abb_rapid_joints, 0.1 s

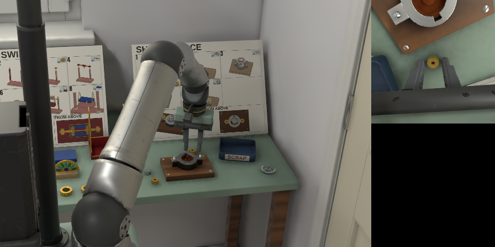R joints -56 49 4 77 -4 54 -7, 363 537 26, 0 0 -100, -93 36 0, 29. Torso joints 400. Camera -40 -990 995, 21 85 -49, 98 -22 4
MoveAbsJ [-56.3,49.3,4.4,76.8,-4.4,54.0,-7.3], vmax, fine, tool0;
g_MoveTo 28.5;
Set_torso [399.5];

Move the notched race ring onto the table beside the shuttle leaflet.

MoveAbsJ [-58.3,47.6,1.2,76.7,-1.4,55.7,5.2], vmax, fine, tool0;
